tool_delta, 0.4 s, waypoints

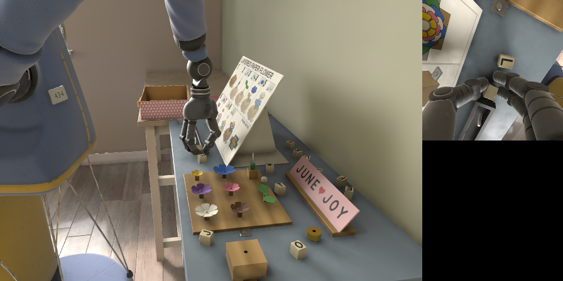R -34 410 930, 0 100 1, -87 0 -50, 10, tips 0 -19 176, 15 10 177, -15 17 178. Camera 1235, 0 38 93, 100 0 0

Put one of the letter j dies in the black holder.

R500503490499501503498t500502500i500501500m500498499
